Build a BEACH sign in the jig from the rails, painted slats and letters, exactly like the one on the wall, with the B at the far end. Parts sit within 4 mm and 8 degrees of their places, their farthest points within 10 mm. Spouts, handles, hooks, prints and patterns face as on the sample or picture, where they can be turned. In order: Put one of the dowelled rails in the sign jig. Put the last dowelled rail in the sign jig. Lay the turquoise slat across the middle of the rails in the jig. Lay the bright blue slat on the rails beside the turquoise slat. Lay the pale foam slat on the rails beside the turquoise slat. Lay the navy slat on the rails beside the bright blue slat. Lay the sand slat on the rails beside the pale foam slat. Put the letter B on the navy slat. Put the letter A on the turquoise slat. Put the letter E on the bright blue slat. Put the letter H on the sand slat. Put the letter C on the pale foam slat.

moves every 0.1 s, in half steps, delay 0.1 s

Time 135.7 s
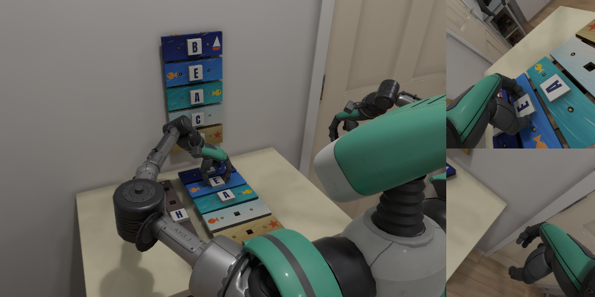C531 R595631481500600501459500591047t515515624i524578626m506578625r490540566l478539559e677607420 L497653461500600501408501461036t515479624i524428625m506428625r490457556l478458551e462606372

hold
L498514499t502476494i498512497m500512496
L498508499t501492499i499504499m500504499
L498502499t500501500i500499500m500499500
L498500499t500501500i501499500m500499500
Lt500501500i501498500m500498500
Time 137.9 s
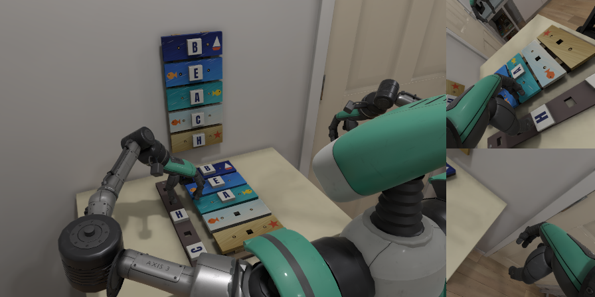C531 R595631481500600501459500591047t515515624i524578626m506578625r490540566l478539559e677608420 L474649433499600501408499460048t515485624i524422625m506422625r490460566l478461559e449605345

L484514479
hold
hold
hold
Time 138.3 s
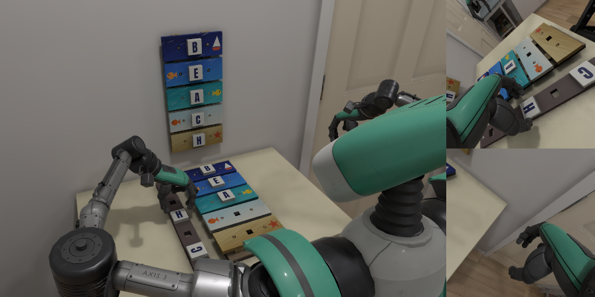C531 R595631481500600501459500591047t515515624i524578626m506578625r490540566l478539559e677608420 L471651429499600500408499460048t515485624i524422625m506422625r490460566l478461560e448607339

L500500500
L500504500500498500500
L500516500
L500524500
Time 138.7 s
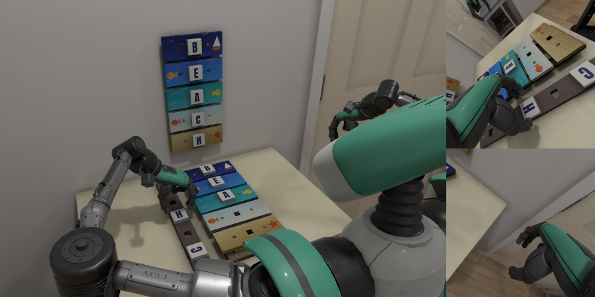C531 R595631481500600501459500591047t515515624i524578626m506578625r490540566l478539559e677608420 L471652429499600500409499460048t515485624i524422625m506422625r490460566l478461560e448607339

L500526500502500501500
L500522500t500496500i500504500m500503500
L501516498t500495500i500505500m500505500
L500508500t500495500i500505500
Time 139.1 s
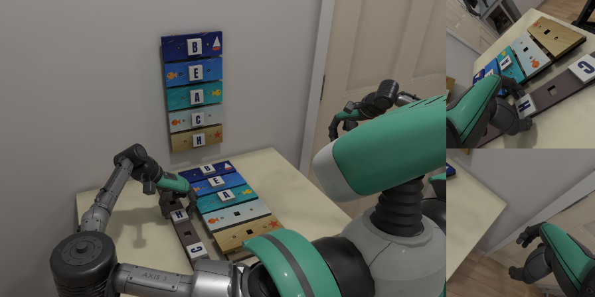C531 R595631481500600501459500591047t515515624i524578626m506578625r490540566l478539559e677608420 L471657429498600501409499460044t515483624i524425625m506424625r490460566l478461560e448608339

L500502500t500496500i499500500m500504500
Lt500498500i500501500m500501500
Lt501486497i499507498m500506498r500500498l501499498
Lt502475493i499514497m500511496r500500497
L500496500t503470490i498516496m500514495l501499497
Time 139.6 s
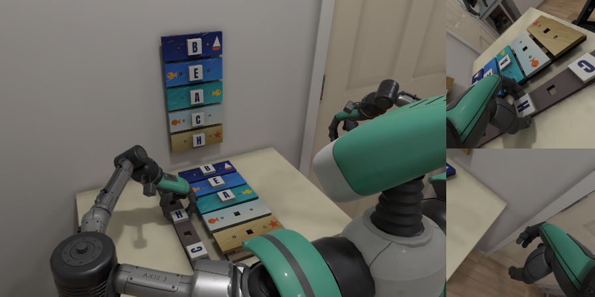C531 R595631481500600501459500591047t515515624i524578626m506578625r490540566l478539559e677608420 L471658429498600501409499460038t515479624i524427625m506427625r490460565l479461559e448609339

L500486500t503471491r500500497
L501472498t503471491i498517496m499515495r500500497l500500498
L503452500r500500497l500500498
L511442496r500500497l500500498
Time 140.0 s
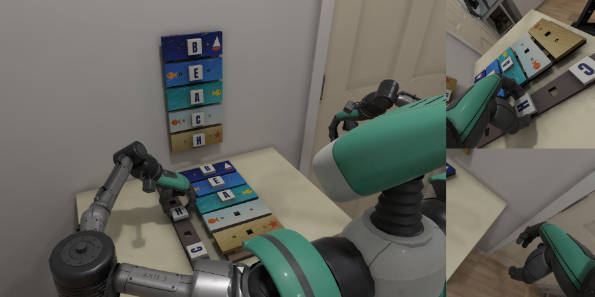C531 R595631481500600501459500591047t515515624i524578626m506578625r490540566l478539559e677608420 L471654429498600501409499460036t515478624i523427625m506427625r490460561l479460556e448608339

L527452489e500480490
L548468479r500499497l500499498
L571484472
L587496465
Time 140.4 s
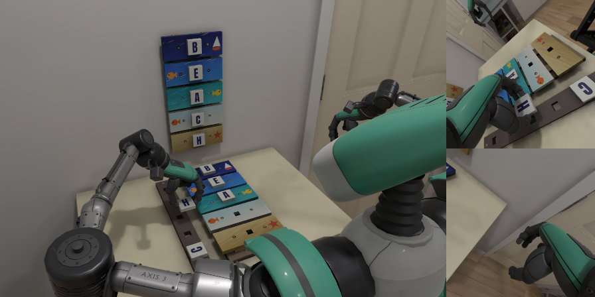C531 R595631481500600501459500591047t515515624i524578626m506578625r490540566l478539559e677607420 L478645426498600501409499460036t515478624i523427625m505427625r490459558l479459553e448605337

L595500461t502470491r499499499l500499498
L597500460
L598498461500502497500
L595502461r500499499e499490494
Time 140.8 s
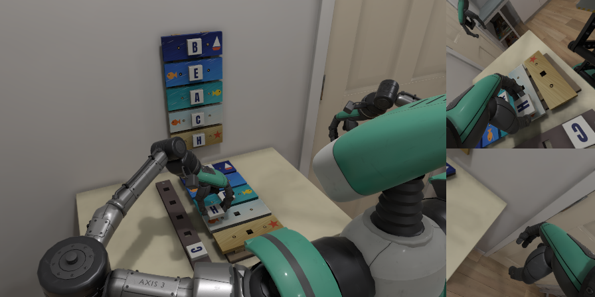C531 R595631481500600500459500591047t515515624i524578626m506578625r490540566l478539559e677608420 L498645418498600501409498460036t515478624i523427625m505427625r490458557l478458551e448605333

L588510463
L575516468
L554516477
L531510487
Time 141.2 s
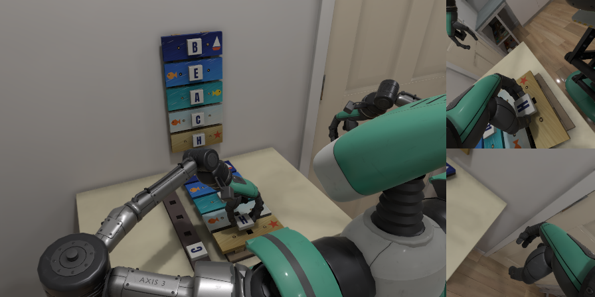C531 R595631481500600501459500591047t515515624i524578626m506578625r490540566l478539559e677607420 L516647410498600501408499460036t515478624i523427625m505427625r490458556l478458551e448604333

L512504494
hold
L500500500
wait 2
L500504500
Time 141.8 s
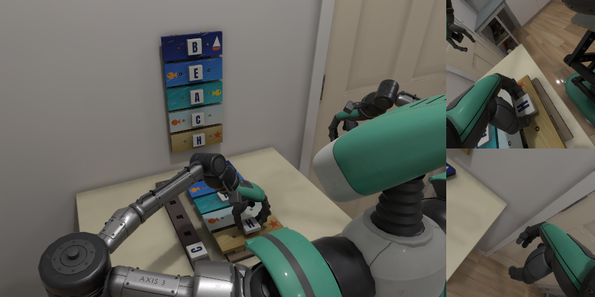C531 R595631481500600501459500591047t515515624i524578626m506578625r490540566l478539559e677607420 L519649409499600501408499460036t515478624i523427625m505427625r490458556l478458551e448604334

L500508500
L501510498
L500510500
L500512500
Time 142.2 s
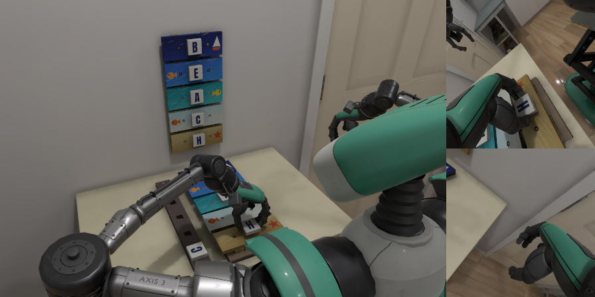C531 R595631481500600501459500591047t515515624i524578626m506578625r490540566l478539559e677607420 L519650409499600501408499460036t515478624i523427625m505427625r490458556l478458551e448604334

L500514500
L498520499
L498522499
R500500500 L500518500
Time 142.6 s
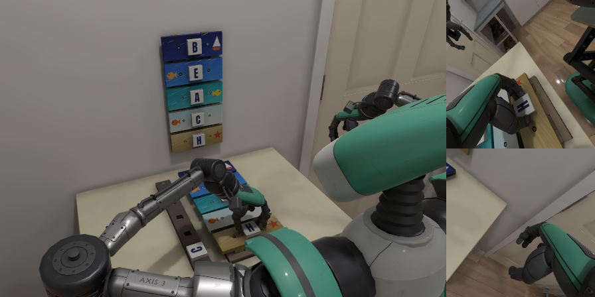C531 R595631481500600501459500591047t515515624i524578626m506578625r490540566l478539559e677607420 L519653409499600501408500460036t515478624i523427625m505427625r490458556l478458551e448605334

hold
hold
hold
L498508499t501484497i500508499m500507499
L498502499t499500500i500500501m500501500
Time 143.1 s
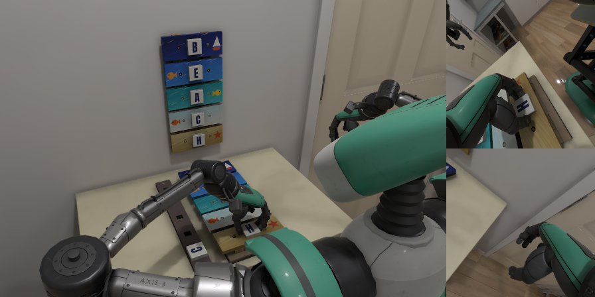C531 R595631481500600501459500591047t515515624i524578626m506578625r490540566l478539559e677607420 L519653409499600501408500460036t514478624i523428625m505427624r490458556l478458551e448606334

L500500500t500501500i500499500m500499500
Lt500501500i500499500m500499500
Lt500501500i500498500m500498500
Lt500502500i500497500m500497500
Lt500506500i500494500m500495500r500500503l501502502
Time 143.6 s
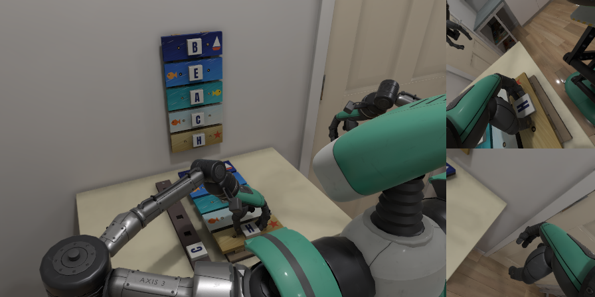C531 R595631481500600501459500591047t515515624i524578626m506578625r490540566l478539559e677607420 L519653409499600501408499460041t514481624i523426625m505425625r490458556l478458551e448606334

Lt501505500i500493500r500501504l501503503
L500494500t501503500i500493500m501499500r500503504l500502505
L500482500i500495500r500501505
L494472498t500499500i501500500l501500503
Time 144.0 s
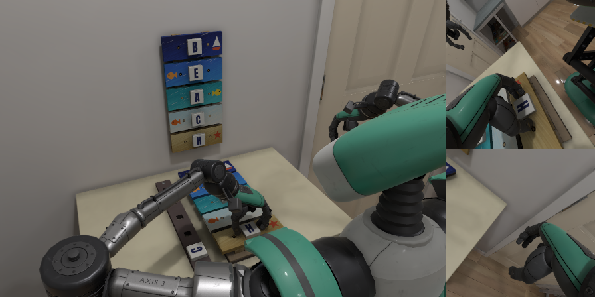C531 R595631481500600501459500591047t515515624i524578626m506578625r490540566l478539559e677607420 L519653409499600501408500460052t515486624i523419625m506421625r490459560l479461554e448606334

L482472493i500504500r500500504l501500502
L463480486i500504500r500500502
L439490477r500500502l500500502
L420498469
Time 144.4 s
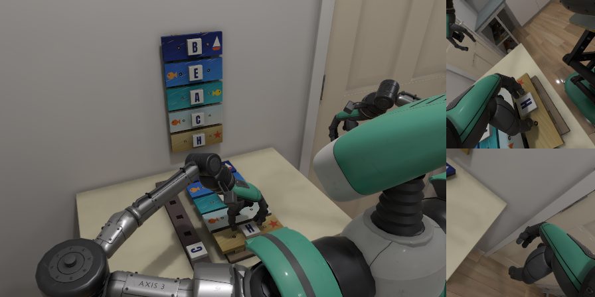C531 R595631481500600501459500591047t515515624i524578626m506578625r490540566l478539559e677607420 L515648408499600501408499460050t515485624i524420625m506421625r490460565l479461558e447605330

L406500463
L405504465
L411512467
L429520474499500502500
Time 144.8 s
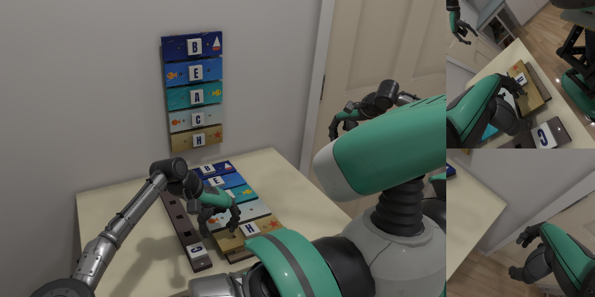C531 R595631481500600501459500591047t515515624i524578626m506578625r490540566l478539559e677607420 L496647401499600501408500460049t515485624i523421625m506421625r490459566l479461559e448609315

L453520482
L475516490
hold
hold
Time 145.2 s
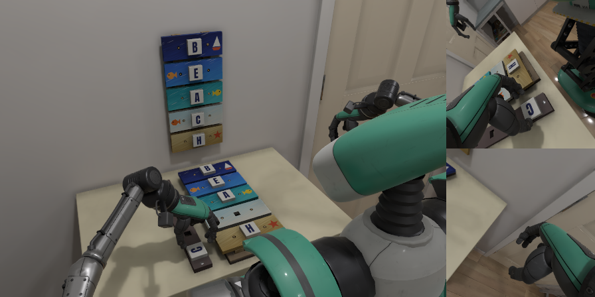C531 R595631481500600501459500591047t515515624i524578626m506578625r490540566l478539559e677607420 L485651397499600501408499460049t515485624i523421625m506421625r490459566l479461559e450611308

L500498500
hold
L500506500
L500520500
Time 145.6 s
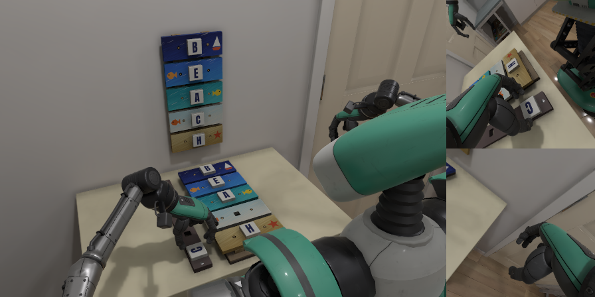C531 R595631481500600501459500591047t515515624i524578626m506578625r490540566l478539559e677607420 L485651397499600501408499460049t515485624i523421625m506421625r490459566l479461559e450611308

L500528500
L500526500
L500518500t500495500i500505500m500504500
L501512498
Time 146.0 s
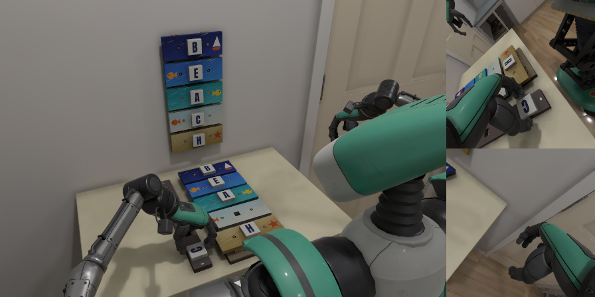C531 R595631481500600501459500591047t515515624i524578626m506578625r490540566l478539559e677607420 L485656397499600501408499460049t515485624i523421625m506421625r490459566l479461559e450611308

L501508498i500505500m500504500
L500502500t500496500i500505500m500504500
Lt500501500i500505500m500504500
Lt500495499i500502500m500502500
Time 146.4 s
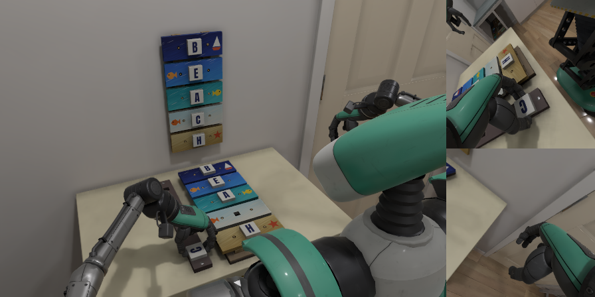C531 R595631481500600501459500591047t515515624i524578626m506578625r490540566l478539559e677607420 L485658397499600501408499460040t515481625i524426625m506426625r490459566l479461559e450612308

Lt501483496i499507498m500506498r500500498l500499498
L498494499t502471492i499513497m499512496r500500497l501500497
L498484499t503470491i498515496m499514495l501499497
L500466500t503470491i498517496m499515495r500500497l501499498
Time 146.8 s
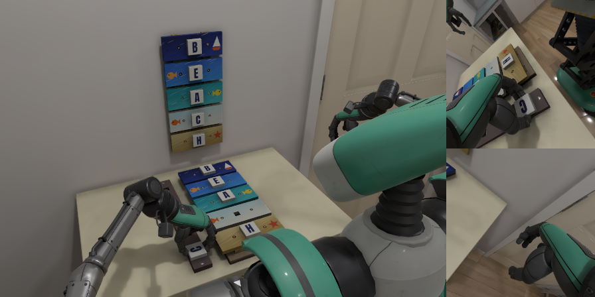C531 R595631481500600501459500591047t515515624i524578626m506578625r490540566l478539559e677607420 L485657397499600501408499460037t515478624i524427625m506427625r490459563l479461557e450612308

L502446501r500500497l500500498
L505444504500504500500l500500498
L507456508500512500500t503469490i499516496r500500497l500500498
L512474514500522500500
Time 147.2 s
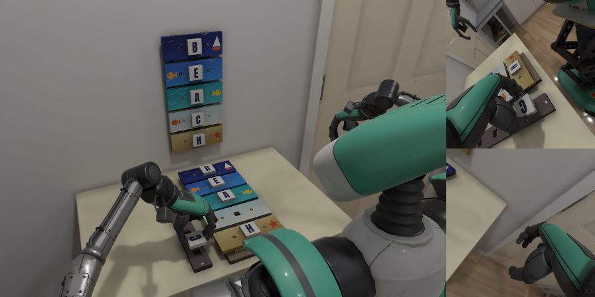C531 R595631481500600501459500591047t515515624i524578626m506578625r490540566l478539559e677607420 L485647397498600501407499462036t515479624i523428625m506428625r490460560l479460554e450610309

Re502500501 L516490521500530500500r500499497l500499498e491482549
L521498525500534500500
L521500525499536502500
L522502523499536502500r499499499l500499499
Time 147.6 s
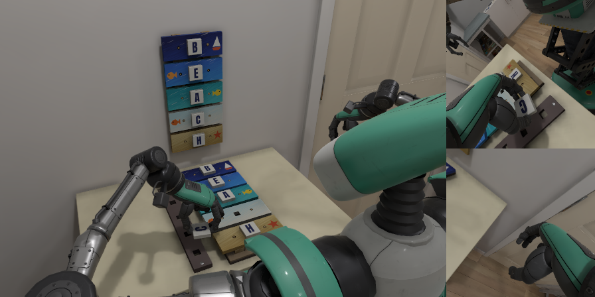C531 R595631481500600501459500591047t515515624i524578626m506578625r490540566l478539559e677607420 L489645402499600501401499483036t515479624i524428625m506428625r490459557l478459552e448607319

L521500525500536500500
L521498525500536500500e501488560
Re501496498 L522498523500538500500r500499499e504484562
L522500523500538500500e508486563
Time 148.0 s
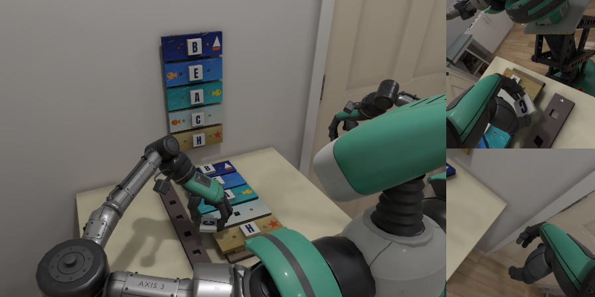C531 R595632481500600501459500591047t515515624i524578626m506578625r490540566l478539559e677608420 L493645407498600501401498510036t515479624i524428625m506428625r490458557l478458551e447605332

L521498525500536500500
L520500523500536500500
L521498525500538500500
L521500525500538500500
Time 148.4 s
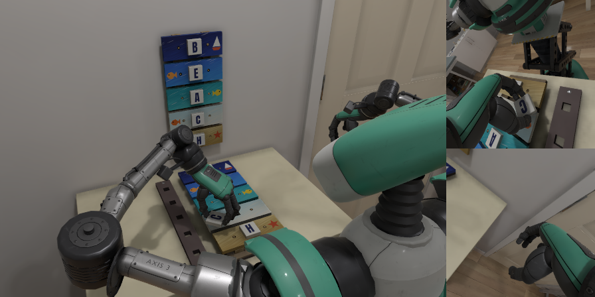C531 R595631481500600501459500591047t515515624i524578626m506578625r490540566l478539559e677607420 L498645412499600501407498537036t515479624i524428625m506428625r490457556l478458551e450603345

L522500523500536500500
L522500523499536502500
L521500525499536502500
L521500525500536500500e529492554
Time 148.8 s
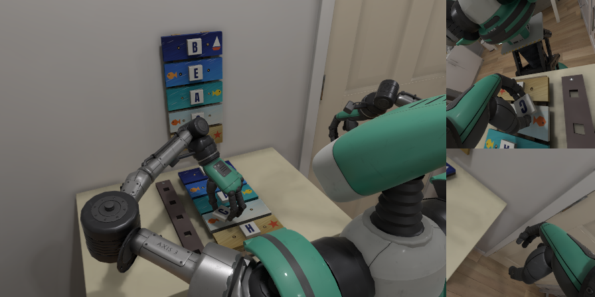C531 R595631481500600501459500591047t515515624i524578626m506578625r490540566l478539559e677607420 L503645417499600501421498561036t515479624i524428625m506428625r490457556l478458551e454603358

L521498525500536500500e530492549
L522498523502538501500e532492549
L522500523500538500500e534496548
L521504522500536500500
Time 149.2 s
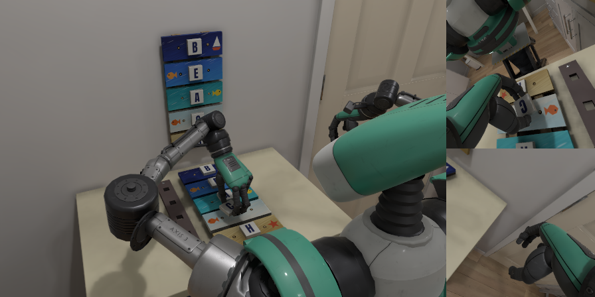C531 R595631481500600501459500591047t515515624i524578626m506578625r490540566l478539559e677607420 L507645423499600502440498580036t515479624i524428625m506428625r490457556l478458551e460602369

L516514521499532502500
L515516517502526501500
L511514512502518501500
L506508505500510500500
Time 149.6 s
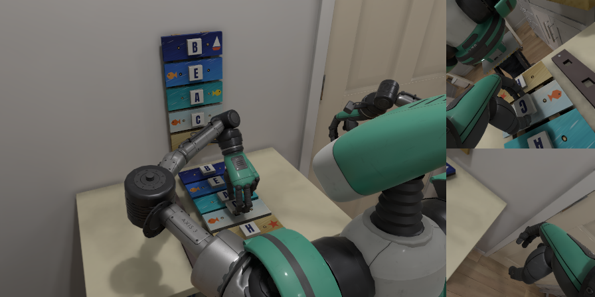C531 R595631481500600501459500591047t515515624i524578626m506578625r490540566l478539559e677607420 L511648427499600502459498591036t515479624i524428625m506428625r490457556l478458551e467602377

hold
hold
hold
L500504497
L501508496
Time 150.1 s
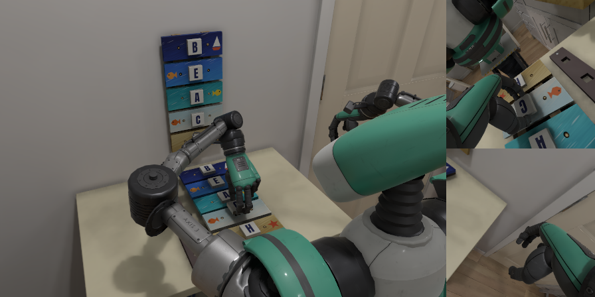C531 R595631481500600501459500591047t515515624i524578626m506578625r490540566l478539559e677607420 L511649427499600501461498592036t515479624i524428625m506428625r490457556l478458551e468603378

L501510496
L500510500
L500512500
L500516500
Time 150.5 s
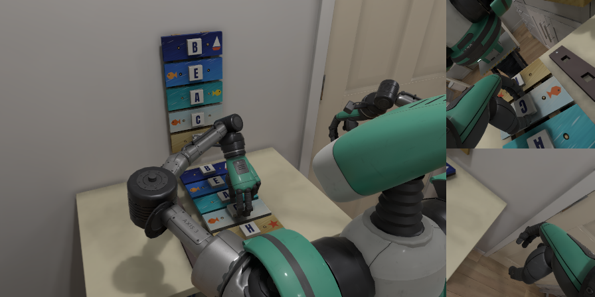C531 R595631481500600501459500591047t515515624i524578626m506578625r490540566l478539559e677607420 L511651427499600501461498592036t515478624i524428625m506428625r490457556l478458551e468604378

L500520500
L500524500e500504500
L497520500
hold
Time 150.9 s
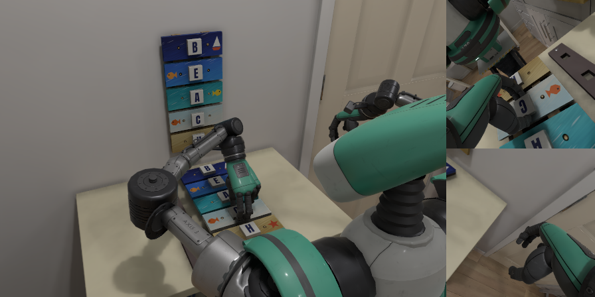C531 R595631481500600501459500591047t515515624i524578626m506578625r490540566l478539559e677607420 L512653427499600501461498592036t515479624i524428625m506428624r490457556l478458551e468605378

L499514502
hold
Lt501476494i499512498m500511497
L499506502t500492498i500504499m500504499
L499500502t500501500i500499500m500499500
Lt500501500i500499500
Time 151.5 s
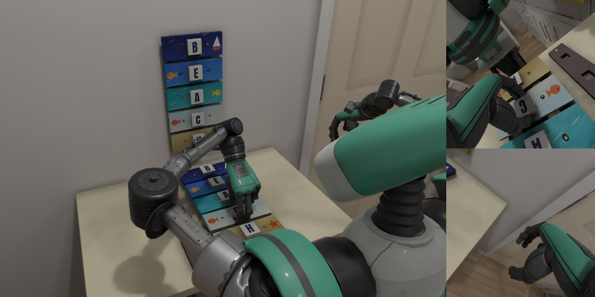C531 R595631481500600501459500591047t515515624i524578626m506578625r490540566l478539559e677607420 L512653427499600501461499592037t515479624i524428625m506428625r490457556l478458551e468604378

Lt500502500i500499500m500499500
Lt500502500i500498500m500498500
Lt500506500i500495500m500495500r500501501l500501501
Lt500504500i500494500m500494500r500503503l500500503
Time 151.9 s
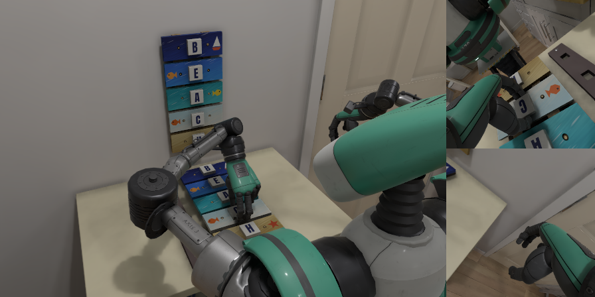C531 R595631481500600501459500591047t515515624i524578626m506578625r490540566l478539559e677607420 L511653427499600501461499592043t515482624i524425625m506425625r490457556l478458551e468604378

L500498500i500494500m500494500r500502506l500501504
L500490500i500495500r500501504
L501480498t500502500i500495500m500496500r500500503l501502505
L500462497t500508500i500493500m500493500r500500502l501502503
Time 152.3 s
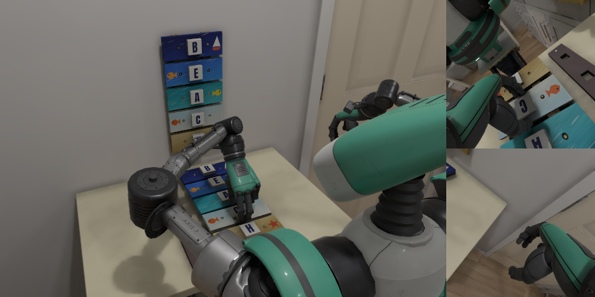C531 R595631481500600501459500591047t515515624i524578626m506578625r490540566l478539559e677607420 L511652427499600501461498592053t515486624i524418625m506418625r490460561l478459555e468604378

L496444492t500513500i500489500m500488500r500500502l501501503e499464492
L488434477t500516500i500486500m500485500r500500502e492446478
L479434460t500513500i500491500r500500502e479456462
L470448442i500495500m500495500r500500502l500500501e465476448
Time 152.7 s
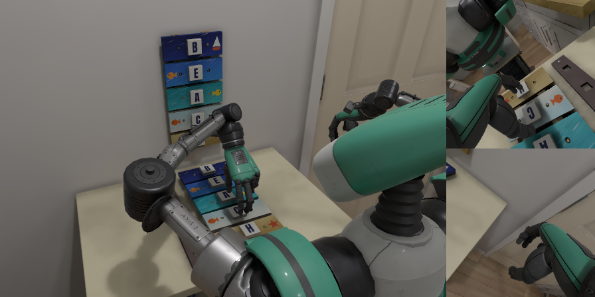C531 R595631481500600500459500591047t515515624i524578626m506578625r490540566l478539559e677607420 L510640424499600502461498592082t515501624i524404625m506403625r490460564l479461559e467597376

L464464430e459490439
L470484442
L479494462
L491500482
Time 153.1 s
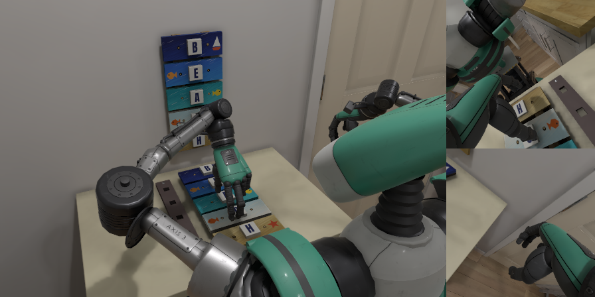C531 R595631481500600501459500591047t515515624i524578626m506578625r490540566l478539559e677607420 L503634411499600502461498592090t515506624i524401625m506401625r490460566l478461560e459594364

hold
hold
hold
hold
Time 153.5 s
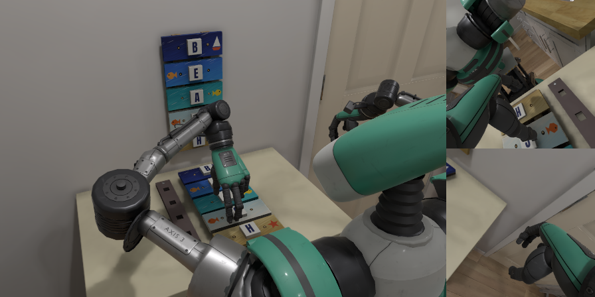C531 R595631481500600501459500591047t515515624i524578626m506578625r490540566l478539559e677607420 L503634410499600502461498592090t515506624i524401625m506401625r490460566l478461560e458595362

hold
hold
hold
hold
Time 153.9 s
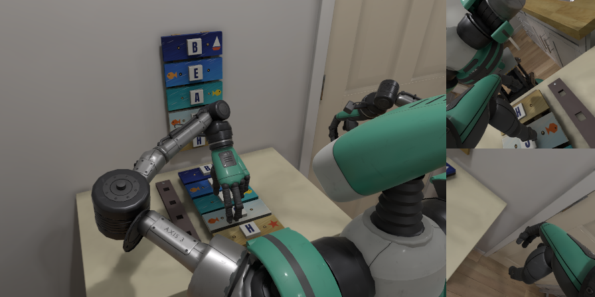C531 R595631481500600501459500591047t515515624i524578626m506578625r490540566l478539559e677607420 L502634410499600501461498592090t515506624i524401625m506401625r490460566l478461560e458595362

hold
hold
hold
hold
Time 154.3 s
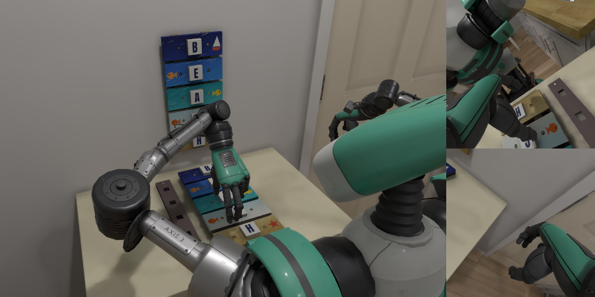C531 R595631481500600501459500591047t515515624i524578626m506578625r490540566l478539559e677607420 L503634410499600501461498592090t515506624i524401625m506401625r490460566l478461560e458595362

done
